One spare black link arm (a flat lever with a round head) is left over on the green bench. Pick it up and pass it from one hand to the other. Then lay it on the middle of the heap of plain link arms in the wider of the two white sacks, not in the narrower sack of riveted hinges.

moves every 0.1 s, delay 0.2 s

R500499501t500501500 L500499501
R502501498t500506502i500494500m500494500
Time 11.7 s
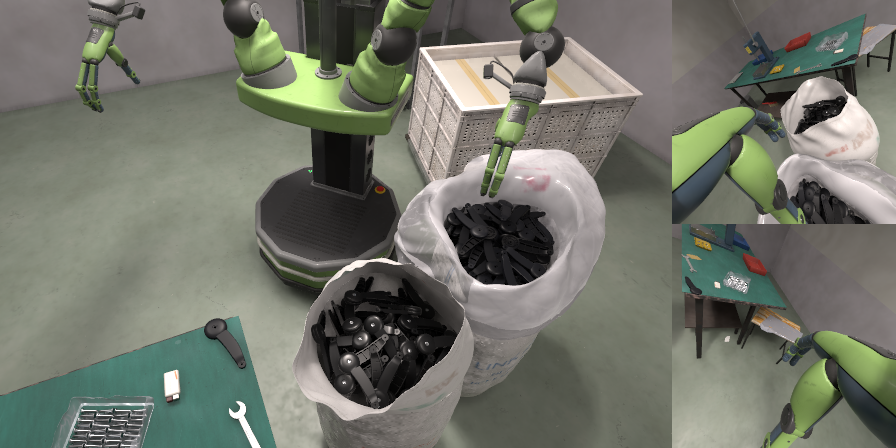C547 R363636491500600500461500408118t515472641i523610644m506610644e398530591 L584646425500600500539500592118t515527641i523390644m506390644e574532517

R505502493499500499500t500511502i500488500m500488500
R511506482498501498500t500511504i500488500m500488500
R518510470497502497500t500511501i500488500m500488500
R525515458496502495500t500509499i500488500m500488500
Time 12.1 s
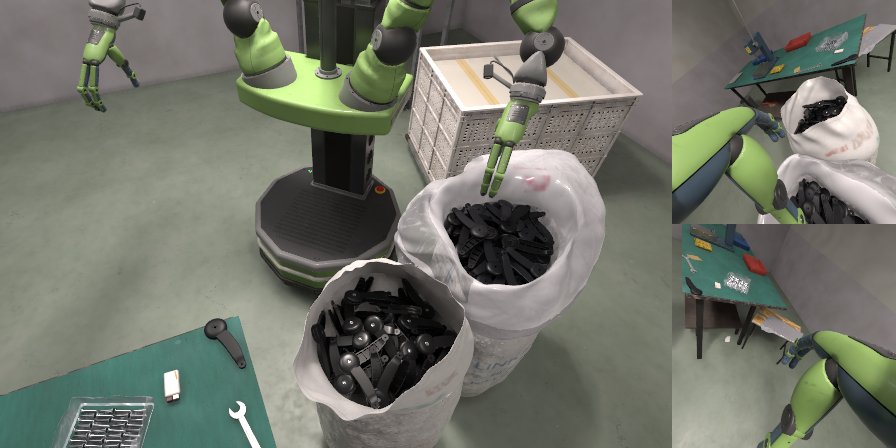C547 R365637488501600499461500408101t515482644i523599644m506599644e397530590 L584646425500600500539500592118t515527641i523390644m506390644e574532517

R529518450495502494500t500505498i500488500m500488500
R532520446494502493500t500505500i500488500m500488500
R534520444493503493500t500506501i500488500m500488500
R534520445493503492500i500488500m500488500
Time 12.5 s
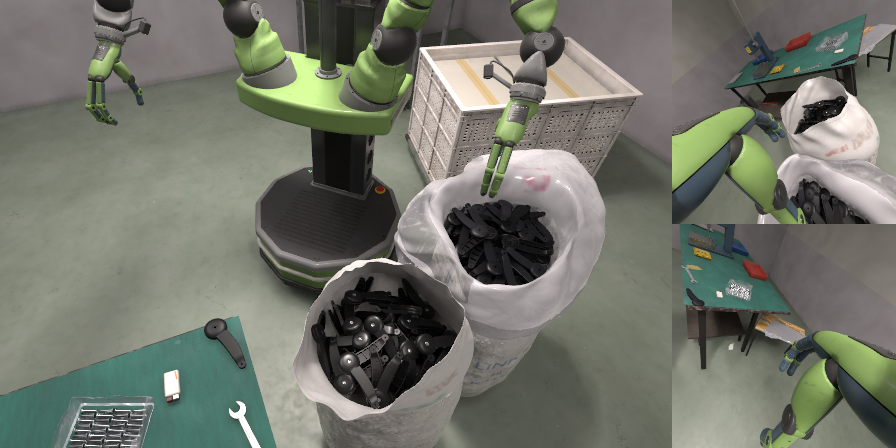C547 R373642473507600495459498409078t515490646i523583644m506584644e392532577 L584646425500600500539500592118t515527641i523390644m506390644e574532517

R532519447493503492500t500507499i500489500m500488500
R531518448493503492500t500507501i500495500m500495500e494514450
R531518447493503492500t500511502i500496500m500496500e487519453
R532518446493504492500t500512502i500498500
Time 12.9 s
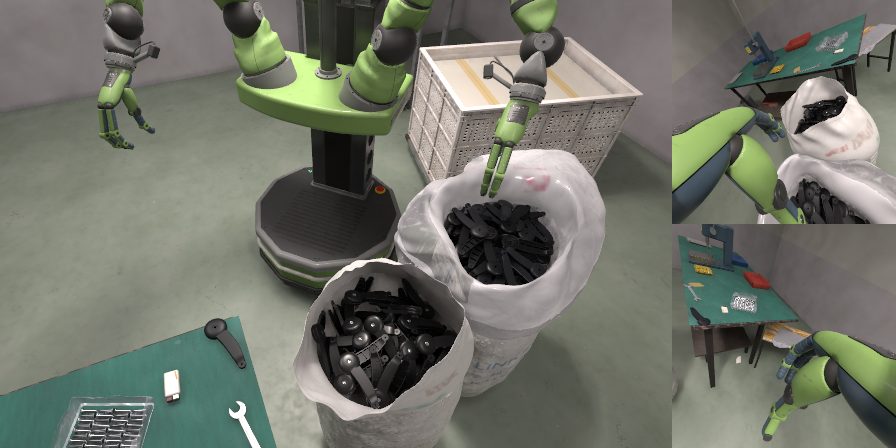C547 R384649455515598488456495411055t515499645i523570644m506570644e391535559 L584646425500600500539500592118t515527641i523390644m506390644e574532517

R533518444492504491500t500511501
R533519443492504491500t500504501i500495499m500497499
R533519443491504491500t500499500i500501500m500500499
R533520443491504491500t499500500i500501500m500501500
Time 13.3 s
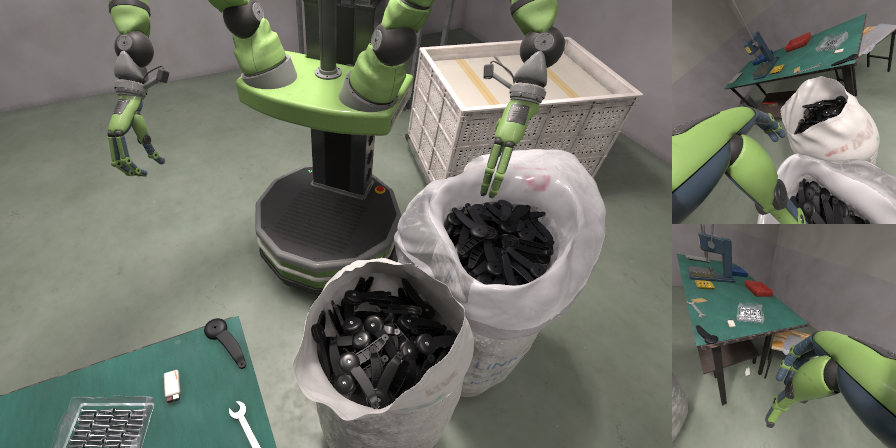C547 R396657434524595479451493413039t515511647i523565643m506567643e384544544 L584646425500600500539500592118t515527641i523390644m506390644e574532517

R534520443491504491500t500511501i499495499m500498500e483543453
R534520443492504491500t501522501i499488496m500494498e488545452
R534520443492504491500t500498499i500502500m500501500e492547452
R534521444492504491500t500493499i501507502m500503501e495549453
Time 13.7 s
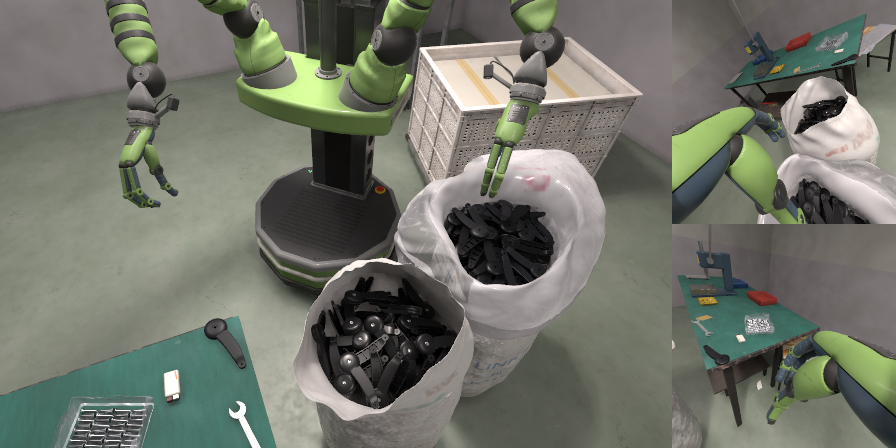C547 R406663417531591471447491416025t515522648i522560642m506564643e379557528 L584646425500600500539500592118t515527641i523390644m506390644e574532518

R533522444492504491500t499490499
R533522444493504492500
R534523444493503492500i500501500m500501500
R534524444493503492500
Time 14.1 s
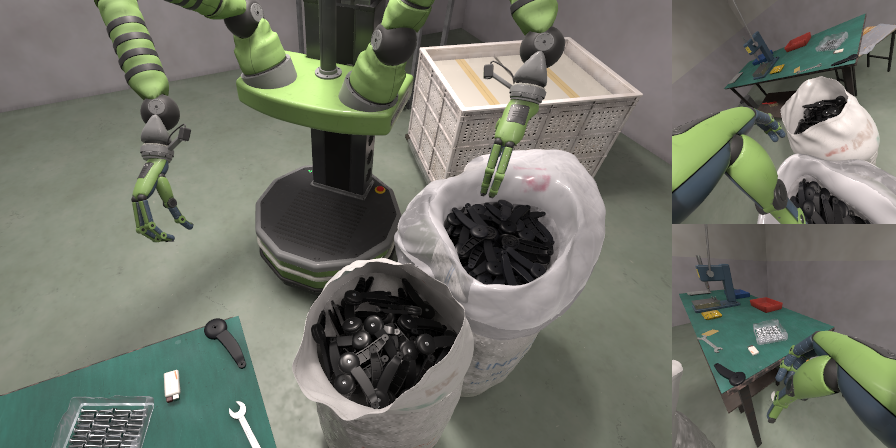C547 R417669398538585463443490418038t515514647i523567644m506567643e378572513 L584646425500600500539500592118t515527641i523390644m506390644e574531517

R533526445493503493500e517558459
R532528445494503493500e524557460
R532529446494503494500e532556461
R532530448e537555464
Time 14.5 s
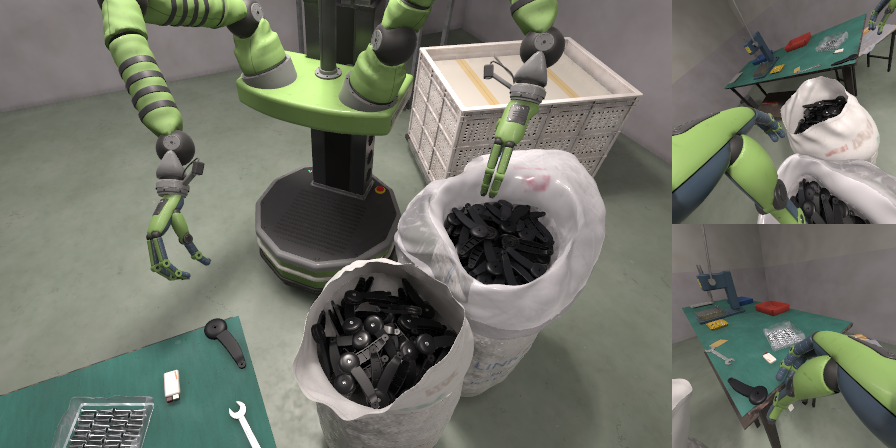C547 R430678377544578455439489421039t515514647i523568644m506568643e383590500 L584646425500600500539500592118t515527641i523390644m506390644e574532518

R530530452497502498500e543550468
R526527458e544544473
R519520469e538532480
R512513480
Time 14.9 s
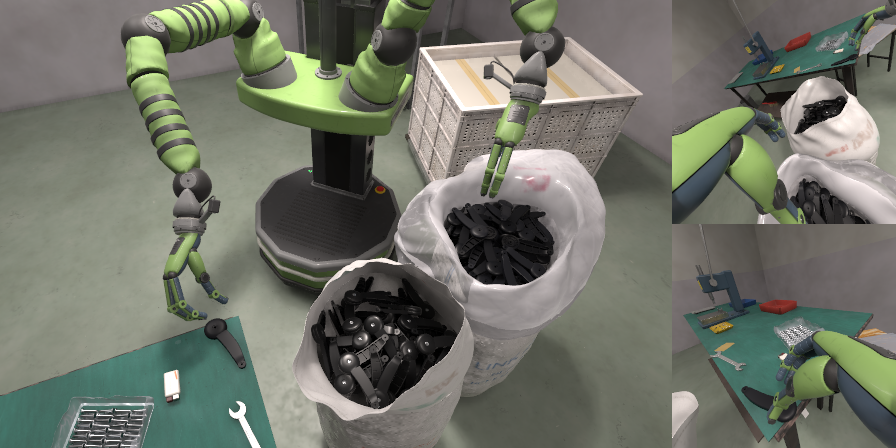C547 R438687363546575453438489422039t515514647i523568644m506568643e396606489 L584646425500600500539500592118t515527641i523390644m506390644e574532518

R506505490499500500500
hold
hold
R499499501
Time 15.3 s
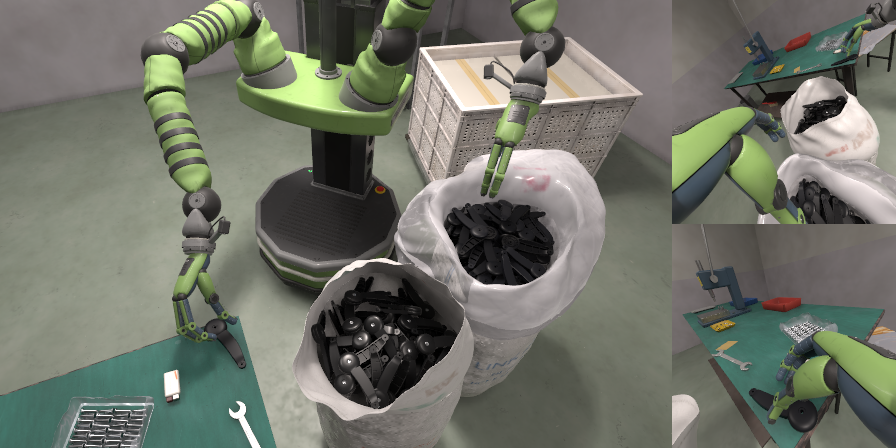C547 R442691357546575452438489423039t515514647i523568644m506568643e402611486 L584646425500600500539500592118t515527641i523390644m506390644e574531518

R499499501
hold
hold
hold
R499498502
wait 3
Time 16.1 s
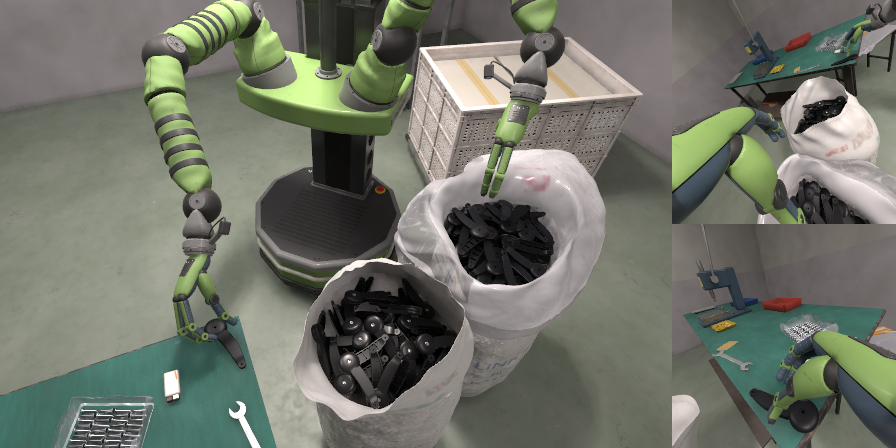C547 R441691357546575452438489423039t515514647i523568644m506568643e402611486 L584646425500600500539500592118t515527641i523390644m506390644e574531518

R500502501
R500507501
R500513501
R500517500
R500516500
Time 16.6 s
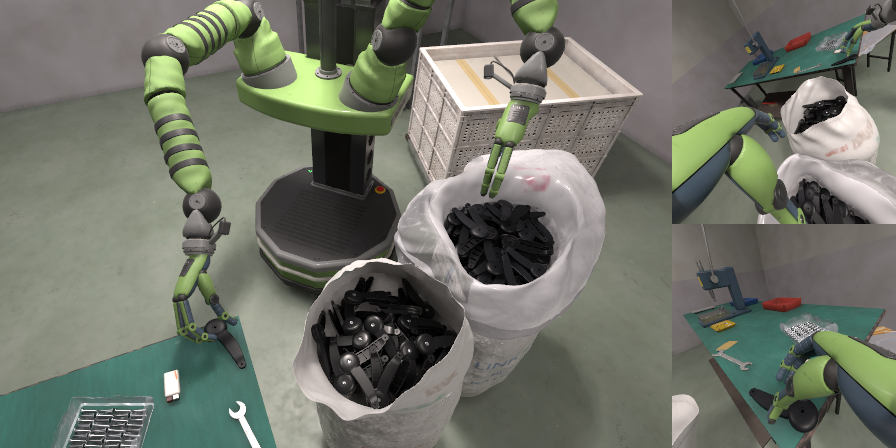C547 R441692357546575452438489423039t515514647i523568644m506568643e402613486 L584646425500600500539500592118t515527641i523390644m506390644e574531518

R500514500
R499509501
R499506501
hold
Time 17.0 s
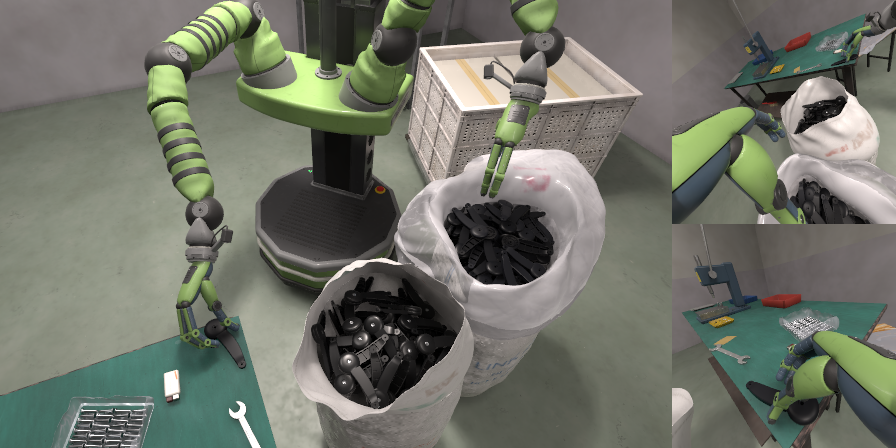C547 R442697357546575452438489423039t515514647i523568644m506568643e403617485 L584646425500600500539500592118t515527641i523390644m506390644e574531518

hold
hold
Rt500505500i500494500m500495500
Rt499511500i500490500m500490500
Rt499505501i500498500m500499500
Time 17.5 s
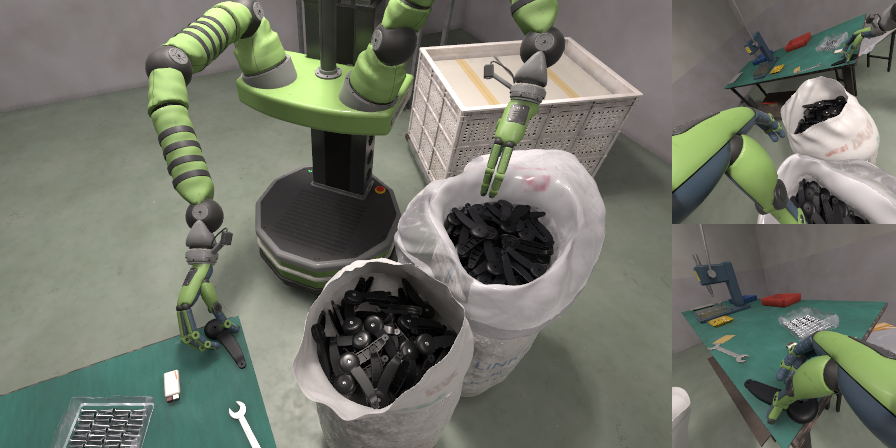C547 R441698357546575452438489423037t516514646i523566644m506567643e402618485 L584646425500600500539500592118t515527641i523390644m506390644e574531517

Rt500513501i499494498m500496499
Rt501520500i498489496m500493498
Rt501521499i498488496m500492498
Ri499493498m500491498
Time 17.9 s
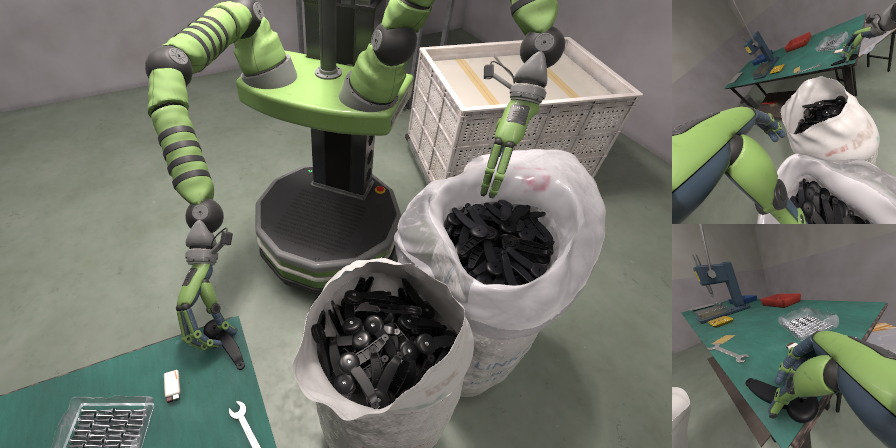C547 R441698357546575452438489423022t516523647i523559643m506563643e402618485 L584646425500600500539500592118t515527641i523390644m506390644e574531517

Ri500497499m499489497
Rt499515499i500498500m499490497
R499500501t499512500i500500501m500490498
R499499501t499510500i501502502m500491498
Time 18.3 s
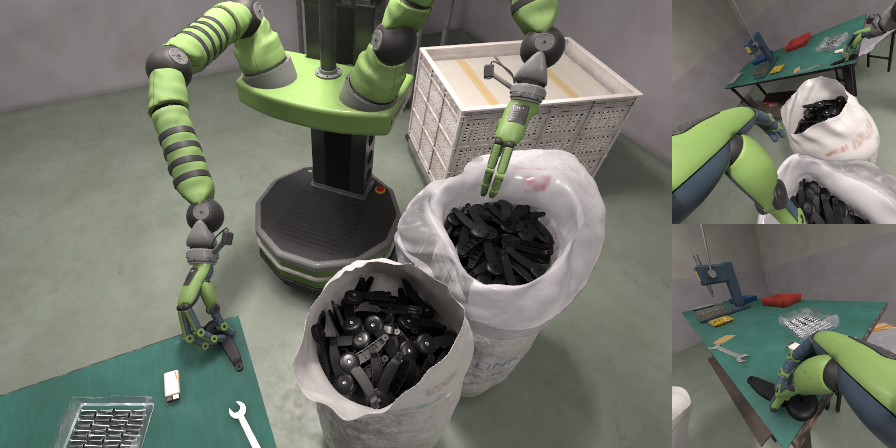C547 R442698357546575452438488423013t516527647i521548639m506563644e403618485 L584646425500600500539500592118t515527641i523390644m506390644e574531517

R499498501t499507500i501503501m500492498
R500496501t499506500i501503501m500493498
R500493501t499504500i500504501m500494498
R500489502t499501500i500505502
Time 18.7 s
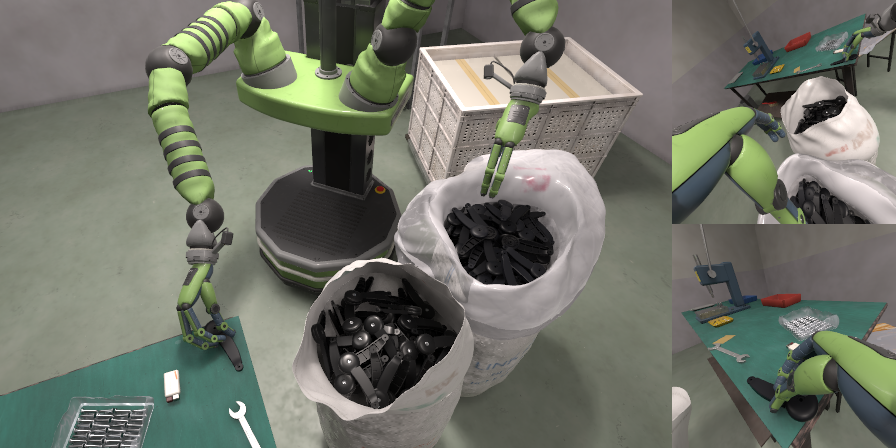C547 R441698357546575452438489423015t516526647i522550641m506563644e403618485 L584646425500600500539500592118t515527641i523390644m506390644e574532517

R500484503
R499479505t499503500i500501501
R499475508t499506500i500499500
R499476509t500507500i500498499
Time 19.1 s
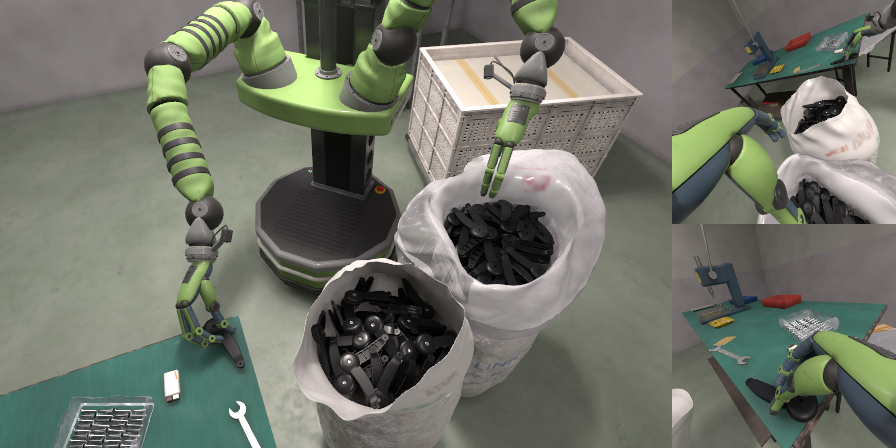C547 R441694357546575452438489423020t515523647i522556643m506561644e402614486 L584646425500600500539500592118t515527641i523390644m506390644e574531518

R499480509m500495498e495481504
R499486507e498485503
Rt500506500
Ri500501500
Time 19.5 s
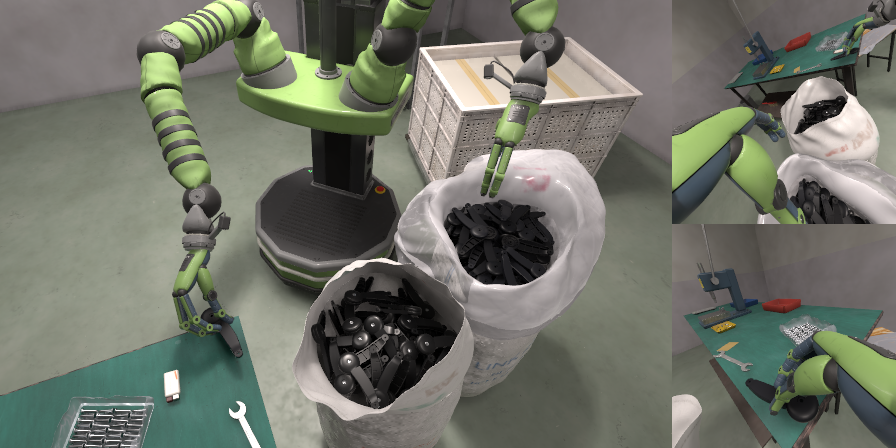C547 R441688360546575452438488423018t515524647i522554642m506562644e399608487 L584646425500600500539500592118t515527641i523390644m506390644e574531518

hold
hold
R505496504 L499499501t500495502i500505500m500506500
R511492508 L498500501t500490502i500511500m500511500
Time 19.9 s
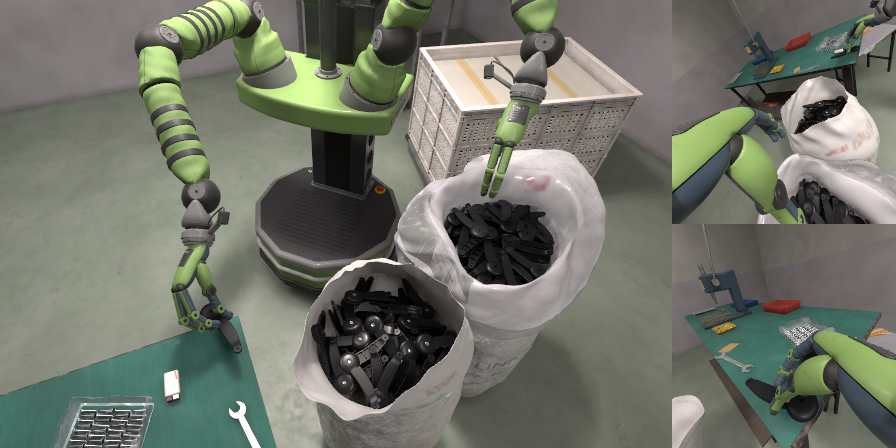C547 R441687360546575452438489423019t515524647i522555642m506562644e399607487 L584646425500600500539500592118t515527641i523390644m506390644e574531517

R523485515500497500500 L496500501500499501500t500489501i500512500m500512500
R534480522500495500500 L494501502500498501500t500492503i500512500m500512500
R545476529500492500500 L492502502501497502500t500489500i500512500m500512500
R552474533500489500500 L491502502501496502500t500486501i500512500m500512500
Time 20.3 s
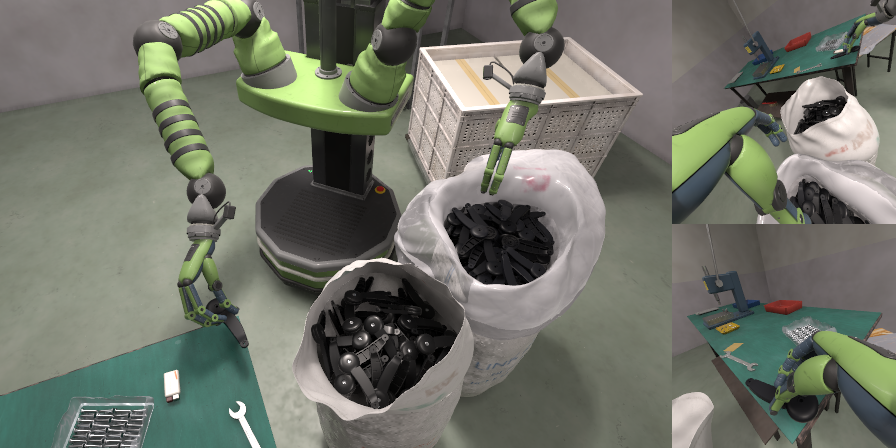C547 R447683364547575453439489421019t515524647i522555642m506562644e399603488 L583647425499600500538500592097t515516644i523404644m506404644e574531517

R555474535500488500500e504474506 L490503501501495503500i500512500m500512500
R557476536500486500500e506475506 L489504501501494503500t500496500i500512500m500512500
R558478537500486500500e508478505 L487505501501493504500i500512500m500512500
R558481537500486500500e509481504 L487506502501493504500t500496499i500511500m500511500
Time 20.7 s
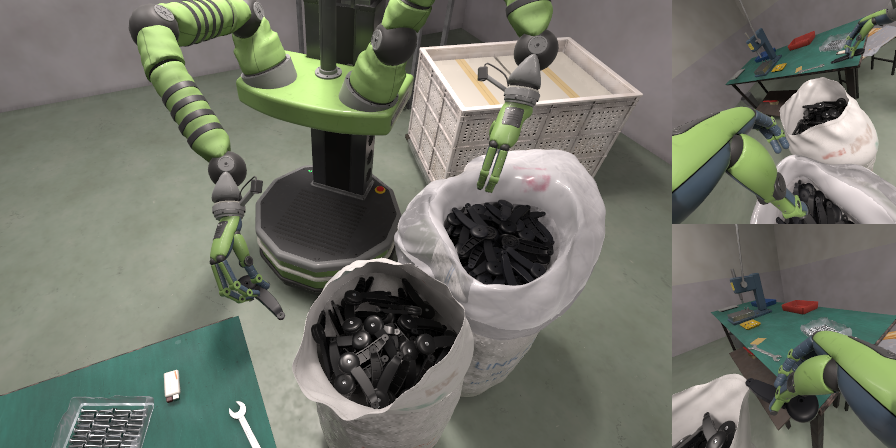C547 R465675374552575459449488415019t515524647i522555642m506562644e400595490 L580648425496600502533500594070t515506646i523420644m506420644e574532517

R559483537500485500500e511484502 L486507502501492504500t500495500i500505500m500505500
R560486538500485500500e513486501 L487507502502492504500t500490501i500503500m500503500
R559489538500484500500e513491499 L487508501502492504500t500489501
R561491538500484500500e510500497 L487508502502492505500t500493501
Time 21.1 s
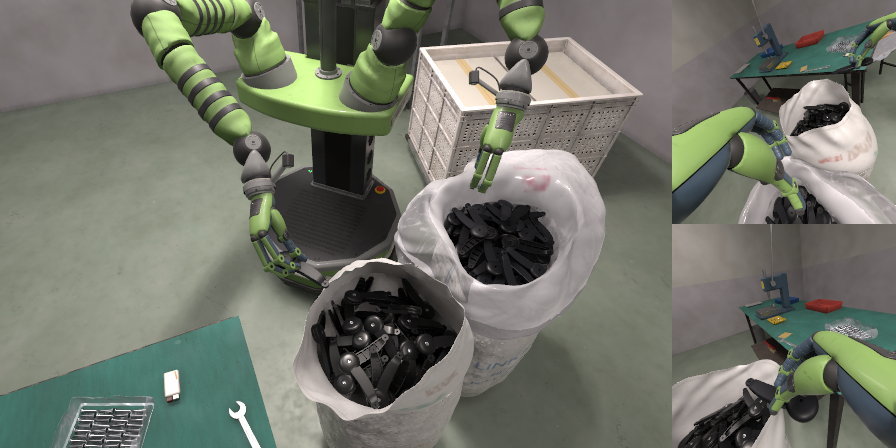C547 R484670386558575468464488408019t515524647i522555642m506562644e403589491 L576650425492600503525499597053t515498645i523430644m506430644e574532517

R560493538500484500500e511504495 L487508502501492505500t500493501i499506498m500504499
R560496537500485500500e515505494 L487508502501492505500t500498500i500501500m500501500
R561496538500485500500e520502494 L487509502501492504500t500497501i500501500m500501500
R562497538500485500500e525500494 L488510502502492504500t500488501i500505499m500503499
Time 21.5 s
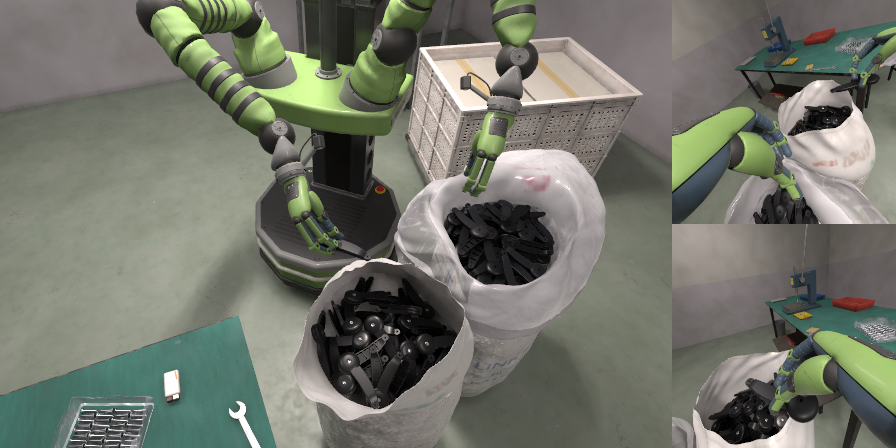C547 R504668399562575478480488403019t515524647i522555642m506562644e406589490 L572653425486599504516499599040t515489646i523434643m506433643e574532515

R561497538500485500500e527499495 L488510502502493504500t499498500i500498500m500499500
R561497538500485500500e530499495 L489509502502494503500
R561496538500486500500e532499496 L490508502501495502500t500505499
R560496537500487500500e534499496 L491507502500496502500
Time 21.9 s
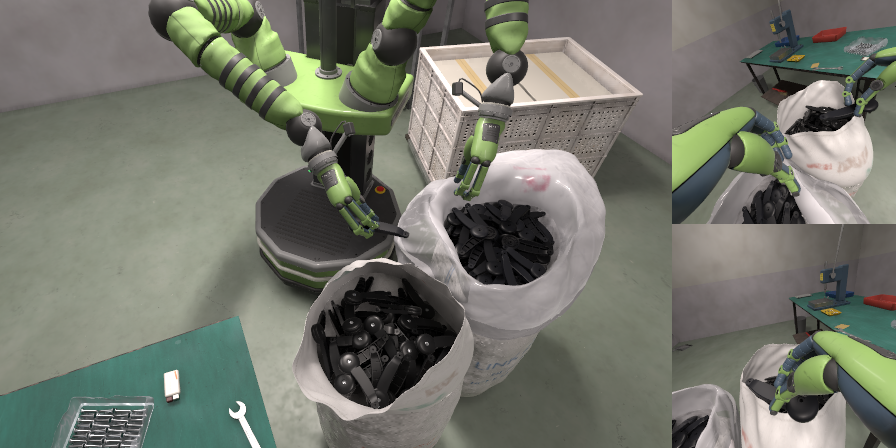C547 R527667412565576490499488401019t515524647i522555642m506562644e415589488 L567657426481598505508497600039t515486647i523432643m506432643e574533513

R558497536500488500500e535499497 L492507502
R552497533500490500500e533499498 L493505502
R540498526500493500500e526500499 L495504501
R527498518499495500500e518501499 L496502501
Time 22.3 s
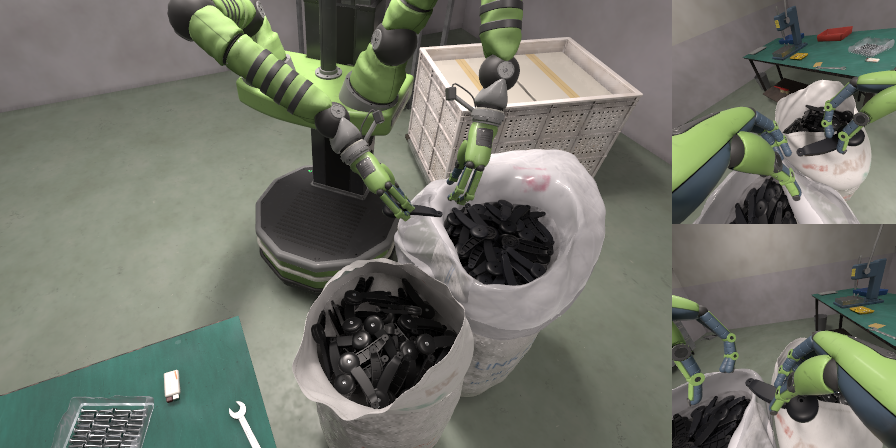C547 R544667423565576498511488401019t515524647i522555642m506562644e426588487 L565660426479598504505497600040t515487646i523431643m506432643e575533511

R515498510
hold
hold
hold
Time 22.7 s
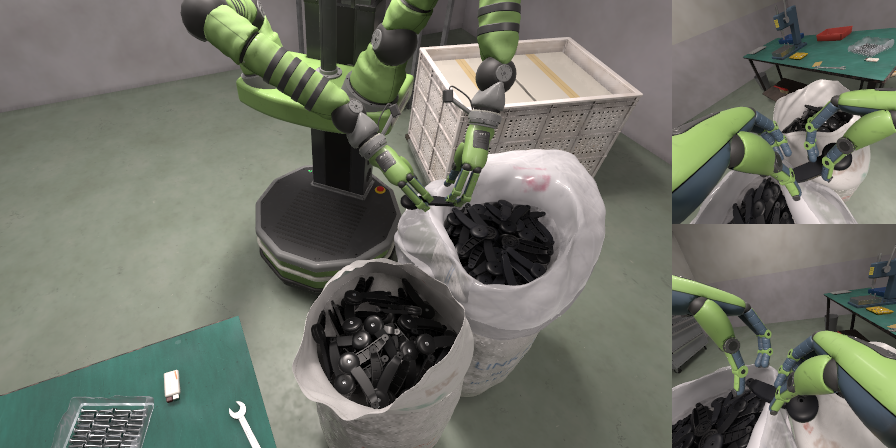C547 R551666427565576500515487402019t515524647i522555642m506562644e430588487 L564660426479598504505497600040t515487646i523431643m506432643e575533511

R499499501
hold
hold
hold
L499497502
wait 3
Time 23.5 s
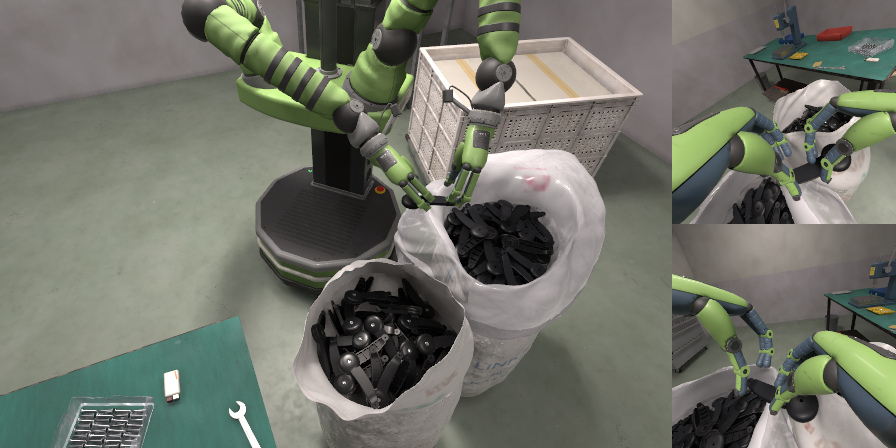C547 R551666427565576500515487402019t515524647i522555642m506562644e430589487 L564660426479598504505497600040t515487646i523431643m506432643e575533511

hold
L500502501
L499506501
L498513502499500501500
L497517502498500501500
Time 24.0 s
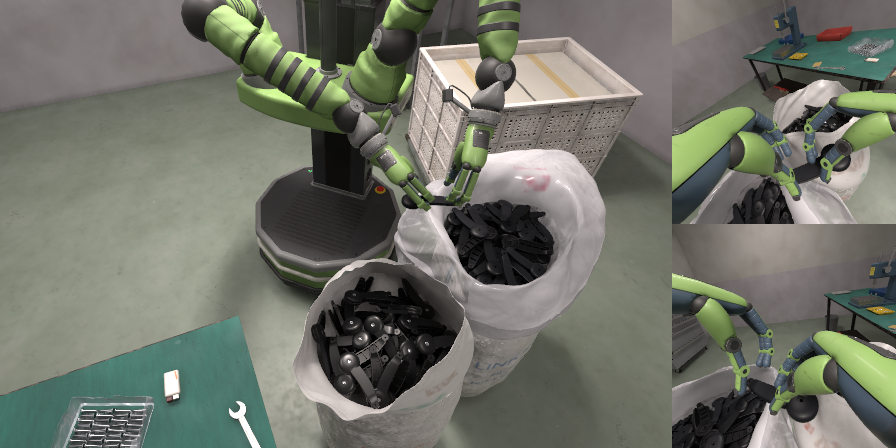C547 R551666427565576500515487402019t515524647i522555642m506562644e430589487 L564661426479598504505497600040t515487646i523431643m506432643e575533510

L497517502
L497515501t500497500i500502500m500502500
L497510501t500491500i500507500m500508500
L498506501t500488500i500511500m500512500
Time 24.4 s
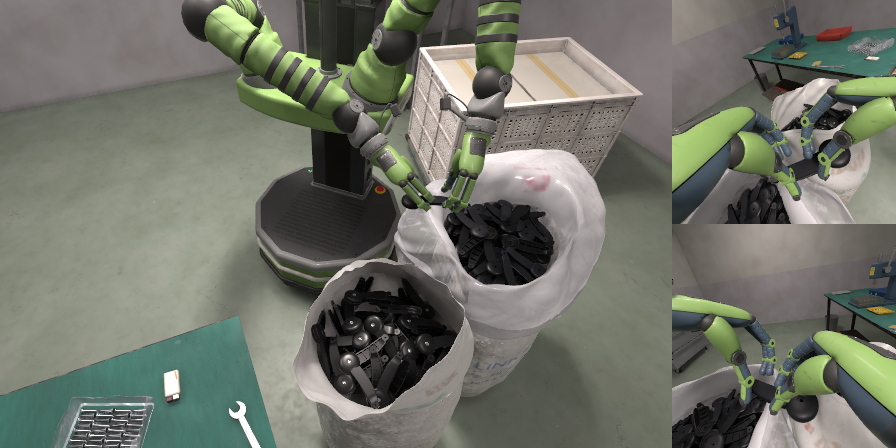C547 R551666427565576500515487402019t515524647i522555642m506562644e430589487 L563666426478598503505498600039t515486646i523432643m506432643e576535506

Lt500498500i500501500m500501500
Lt500493500i500503499m500501499
Lt500486500i499507497m500503498
Lt501480500i499511497m500506498
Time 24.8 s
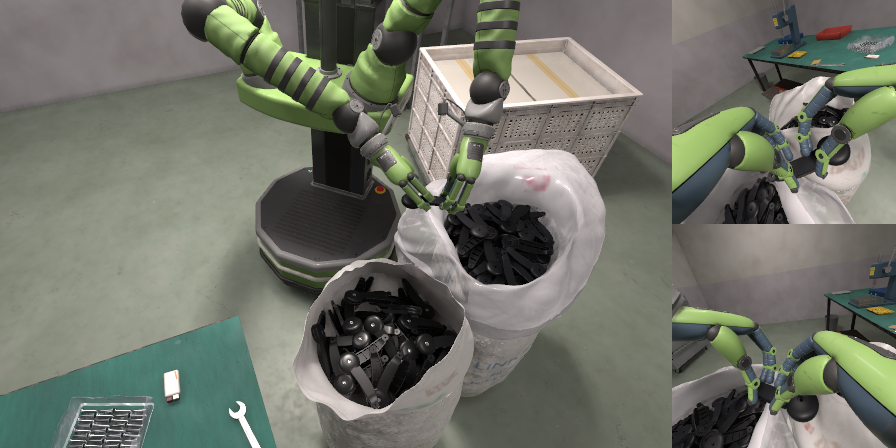C547 R551666427565576500515487402019t515524647i522555642m506562644e430589487 L563668426478598503505498600025t515478647i523438643m506438643e577536505

hold
Lt502481499i499511496m500508497
Li498512496
hold
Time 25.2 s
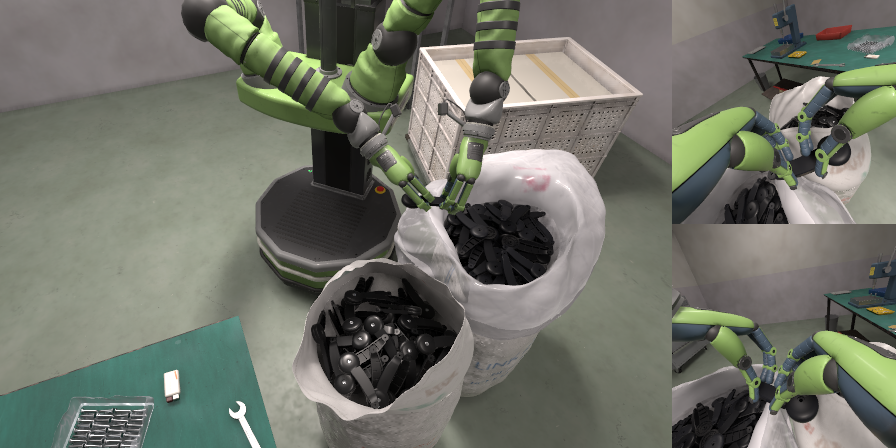C547 R551666427565576500515487402018t515524647i522555642m506561644e430589487 L563668426478598503505498600020t514474647i523440643m506439643e577536505

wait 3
Rt500503500m500497499
Rt500501500m500499500
Rt500499500i500501500m500501500
Rt500498500i500502500m500502500
Rt500497500i500503500m500502500
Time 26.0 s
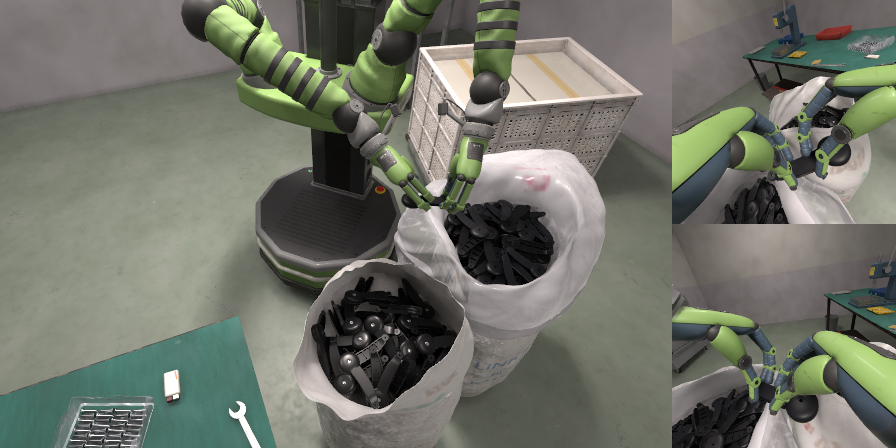C547 R551666427565576500515487402019t516524647i522555642m506562644e430589487 L563668426478598503505498600020t514475647i523440643m506439643e577536505

Rt500497500i500503500m500503500
Rt500491500i500510501m500508500
Rt500486499i501516501m500512499
Rt500484498i501517501m500513499
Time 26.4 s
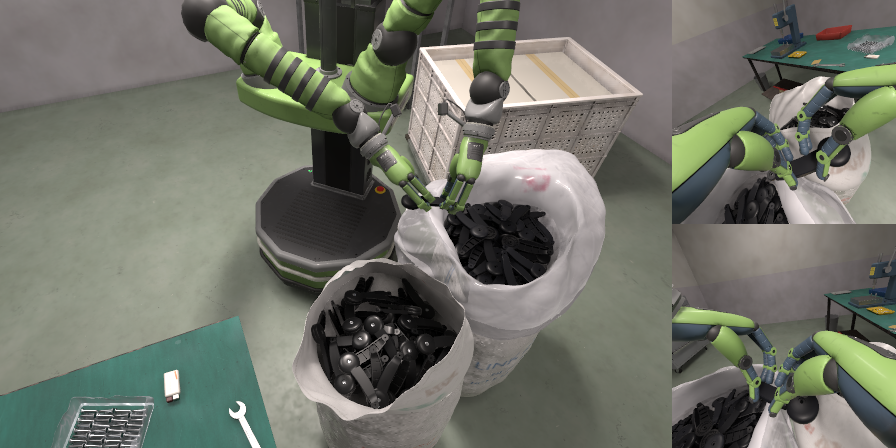C547 R551666427565576500515487402026t515520647i522558642m506565644e430589487 L563668426478598503505498600020t514475647i523440643m506439643e577536504

Rm500507500
Ri500505500
Ri500502500
Rt499498500
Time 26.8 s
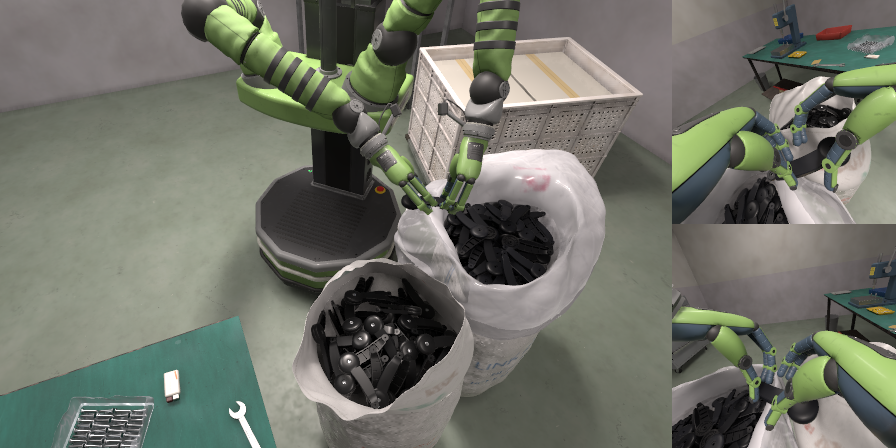C547 R551666427565576500515487402057t516505646i523577644m506579644e430589487 L563668426478598503505498600020t514475647i523440643m506439643e577536504

hold
hold
Lt503481499
R499498501
R499496501
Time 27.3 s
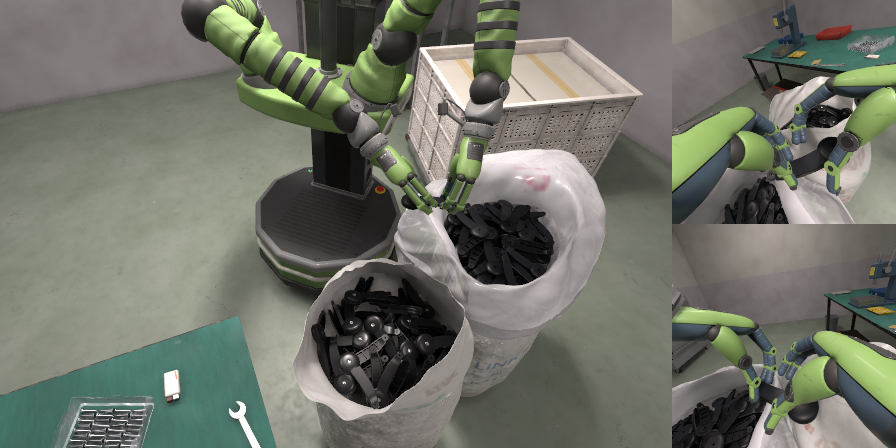C547 R551666427565576500515487402060t515503646i523578644m506579644e430589487 L563668426478598503505498600020t515475647i523440643m506439643e577536505

R498492502
R497486502
R492478503 L503500502500501501500
R485469504 L508501504500503501500
